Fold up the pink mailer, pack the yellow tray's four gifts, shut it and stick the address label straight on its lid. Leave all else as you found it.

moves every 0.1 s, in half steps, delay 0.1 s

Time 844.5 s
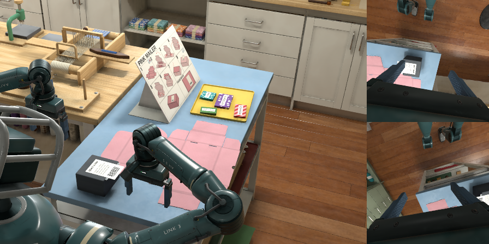C533 R481747517501600500409500541110e528704460 L401731573499600499409500541110e330693555

hold
B500499500
B501497501
B501494503
B502491504
B503488505
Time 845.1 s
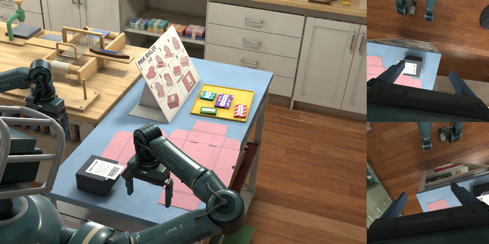C533 R482747517501600500409500541110e529704460 L401732573499600499409500541110e331693554

B503486506
B504483507
B504480508
B505477509
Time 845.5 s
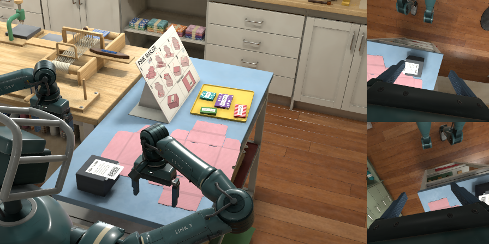C533 R487747518501600500408501539110e535704461 L405732572500600499408500539110e335693552

B506475510
B506473511
B506471512
B507469513
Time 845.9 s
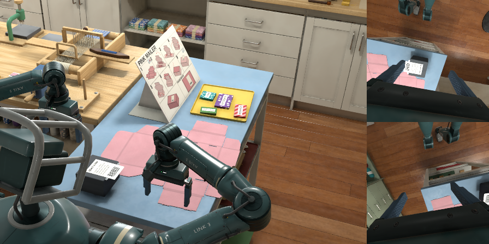C533 R496747518501600500407500537110e546704463 L413732570500600499407500537110e343693548

B508468514
B508466514
B508464514
B508463515
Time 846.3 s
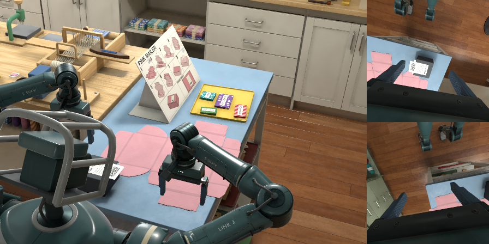C533 R507748519501600500406500533110e559704466 L422732567500600499405500533110e353693542

B509463516
B509462516
B509461516
B509460516
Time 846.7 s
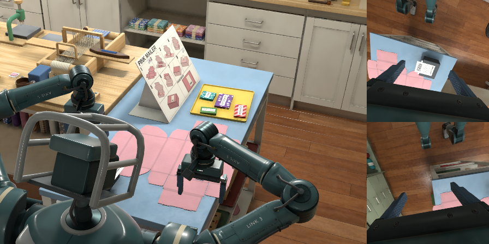C533 R521747521501600500404500528110e575704471 L433732565500600499404500528110e366693537

B509461516
B509461516
B509461516
B509462516
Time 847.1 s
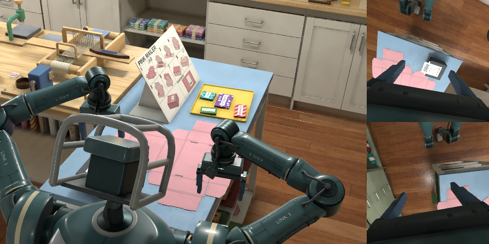C533 R535747523500600500403500523110e591704476 L445732563500600499403500523110e379693531

B509463516
B509464515
B508465514
B507466514
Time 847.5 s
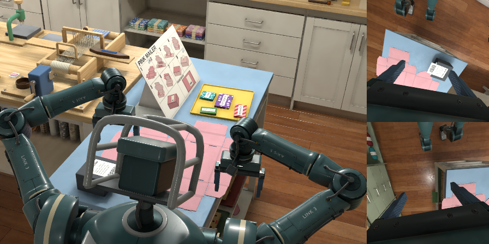C533 R548747526500600500402500519110e607704482 L456732562500600499402500519110e392693527

B507467514
B507470513
B507472511
B506474510
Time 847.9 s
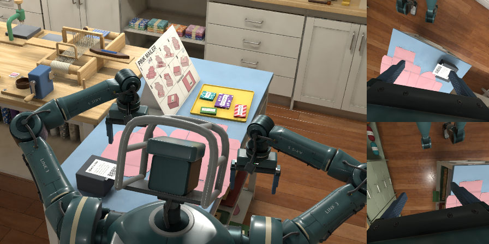C533 R559747529500600500401500515110e620704487 L466731561500600499401500515110e403693524

B505476510
B505478509
B504481508
B504484507
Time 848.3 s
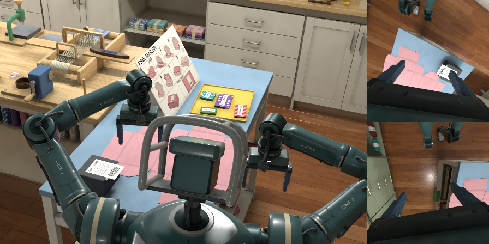C533 R567747532500600500401500512110e629704492 L473731561500600499401500512110e412693522

B503487506
B502489504
B502492503
B501495502
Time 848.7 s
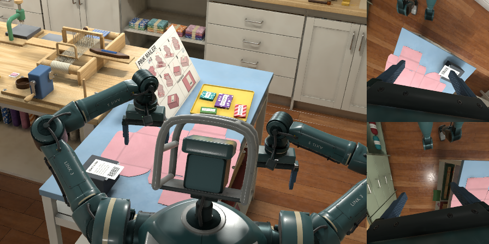C533 R572748534500600500400500510110e635704495 L478732561500600499400500510110e417693521

hold
B500498503
B501496507
B501492512
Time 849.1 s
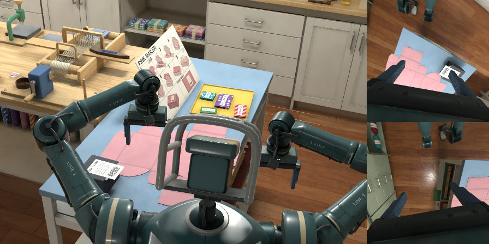C533 R573747534500600500400500509110e636704496 L478731561500600499400500509110e418693520

B500489516
B500486521
B501484526
B502481531
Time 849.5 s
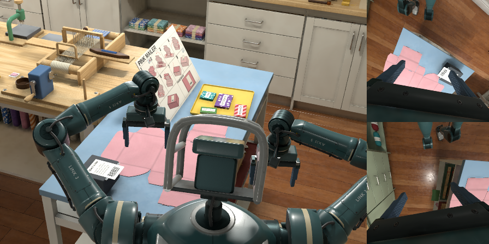C533 R573747536500600500400500505110e638704501 L477731559500600499400500505110e419693515

B502478535
B502475539
B502473543
B502471547
